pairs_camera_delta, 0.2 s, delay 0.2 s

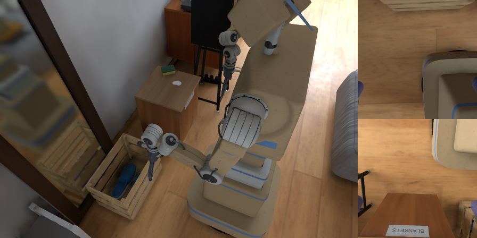R 280 -197 1453, 3 63 77, -41 71 -57, 126, tips 0 -74 146, 0 74 147. L -96 210 1138, 3 63 77, 41 -71 57, 126, tips 0 75 146, 0 -74 147. Camera 1658, -3 -63 -77

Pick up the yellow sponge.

R: position x=+1 y=+24 z=+30 rotation rx=-0.1 ry=+0.0 rz=+0.0 | L: position x=+4 y=+28 z=+32 rotation rx=-0.2 ry=+0.5 rz=-0.4
